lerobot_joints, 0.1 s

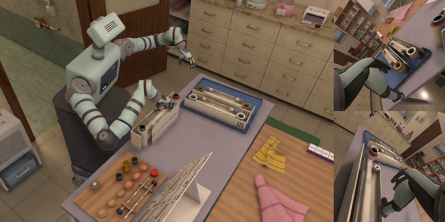R joints 76 53 -40 122 99 -102 71, 480 -76 995, 1 0 -100, 78 62 1, 30, tips 13 10 91, 13 69 92, 5 36 62. L joints 36 72 9 125 111 -116 70, 464 326 1013, 0 0 -100, -98 18 0, 66, tips 13 0 104, 18 -79 105, 3 -78 106. Torso joints 182. Base. Camera 821 -1034 1968, -23 68 -69, 93 36 4
{"right_j1.pos": 76.2, "right_j2.pos": 53.5, "right_j3.pos": -39.7, "right_j4.pos": 122.2, "right_j5.pos": 99.5, "right_j6.pos": -101.8, "right_j7.pos": 71.1, "right_grip.pos": 37, "right_thumb_x.pos": 12.8, "right_thumb_y.pos": 10.1, "right_thumb_z.pos": 91.1, "right_index_x.pos": 12.7, "right_index_y.pos": 69.3, "right_index_z.pos": 91.6, "right_middle_x.pos": 5.2, "right_middle_y.pos": 36.3, "right_middle_z.pos": 62.3, "left_j1.pos": 35.9, "left_j2.pos": 71.7, "left_j3.pos": 8.9, "left_j4.pos": 124.9, "left_j5.pos": 111.3, "left_j6.pos": -116.1, "left_j7.pos": 69.8, "left_grip.pos": 82, "left_thumb_x.pos": 13.1, "left_thumb_y.pos": -0.1, "left_thumb_z.pos": 104.4, "left_index_x.pos": 17.6, "left_index_y.pos": -78.7, "left_index_z.pos": 105.4, "left_middle_x.pos": 3.4, "left_middle_y.pos": -78.5, "left_middle_z.pos": 105.6, "t1.pos": 181.9, "forward.pos": 0.0, "left.pos": 0.0, "turn_left.pos": 0.0}

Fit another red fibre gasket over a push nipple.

{"right_j1.pos": 68.8, "right_j2.pos": 61.7, "right_j3.pos": -33.6, "right_j4.pos": 124.8, "right_j5.pos": 101.7, "right_j6.pos": -98.1, "right_j7.pos": 63.7, "right_grip.pos": 38, "right_thumb_x.pos": 12.7, "right_thumb_y.pos": 10.0, "right_thumb_z.pos": 91.2, "right_index_x.pos": 12.5, "right_index_y.pos": 69.4, "right_index_z.pos": 91.6, "right_middle_x.pos": 5.2, "right_middle_y.pos": 36.3, "right_middle_z.pos": 62.4, "left_j1.pos": 36.0, "left_j2.pos": 71.8, "left_j3.pos": 8.7, "left_j4.pos": 124.9, "left_j5.pos": 111.3, "left_j6.pos": -116.2, "left_j7.pos": 69.9, "left_grip.pos": 82, "left_thumb_x.pos": 13.0, "left_thumb_y.pos": -0.2, "left_thumb_z.pos": 104.3, "left_index_x.pos": 17.6, "left_index_y.pos": -78.6, "left_index_z.pos": 105.4, "left_middle_x.pos": 3.4, "left_middle_y.pos": -79.0, "left_middle_z.pos": 105.6, "t1.pos": 181.9, "forward.pos": 0.0, "left.pos": 0.0, "turn_left.pos": 0.0}
